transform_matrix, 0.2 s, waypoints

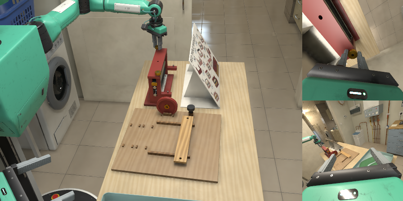R 430 -426 446, 69 71 -16, 70 -70 -11, 110. L 498 673 198, 0 0 -100, -74 67 0, 29. Base. Camera 737 -846 984, -15 79 -60, 99 14 -7
right matrix: 0.195 0.701 0.686 0.430 0.037 -0.704 0.709 -0.426 0.980 -0.113 -0.163 0.446; gripper: 0.110
left matrix: -0.674 -0.739 0.000 0.498 -0.739 0.674 0.000 0.673 0.000 0.000 -1.000 0.198; gripper: 0.029
base: 0.000 0.000 0.000

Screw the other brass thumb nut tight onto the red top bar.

right matrix: 0.194 0.701 0.687 0.430 0.037 -0.705 0.709 -0.426 0.980 -0.112 -0.162 0.446
left matrix: -0.907 -0.420 -0.001 0.498 -0.420 0.907 0.000 0.673 0.001 0.000 -1.000 0.197; gripper: 0.018
